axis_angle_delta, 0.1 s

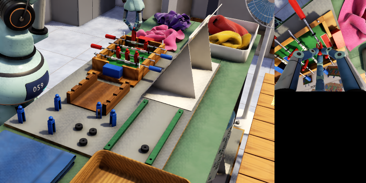R 264 454 147, 6 3 -100, 86 51 6, 9, tips 0 -14 146, 10 5 146, -11 5 147. Base. Camera 885 -962 726, -32 79 -52, 91 41 6

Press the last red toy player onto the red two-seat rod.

position: 0.1 0.0 0.0; rotation: 0.26 0.08 0.96 0.2; gripper: 0.0; thumb: -0.1 1.0 -0.5; index: -0.7 -0.7 -0.4; middle: 1.2 -0.9 -0.8
base: 0.0 0.0 0.0
